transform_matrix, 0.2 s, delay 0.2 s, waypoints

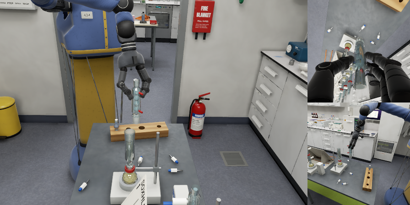R 867 33 376, 36 5 -93, -14 99 0, 26, tips 0 -24 176, 15 26 178, -15 22 177. Camera 1770 -252 838, -82 33 -47, 36 93 4
matrix: -0.922 -0.140 0.361 0.867 -0.129 0.990 0.055 0.033 -0.366 0.004 -0.931 0.376; gripper: 0.026; thumb: 0.000 -0.024 0.176; index: 0.015 0.026 0.178; middle: -0.015 0.022 0.177

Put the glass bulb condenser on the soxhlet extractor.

matrix: -0.916 0.171 0.362 0.929 0.158 0.985 -0.066 -0.001 -0.368 -0.003 -0.930 0.426; gripper: 0.012; thumb: 0.000 0.003 0.164; index: 0.015 0.001 0.169; middle: -0.015 0.003 0.170
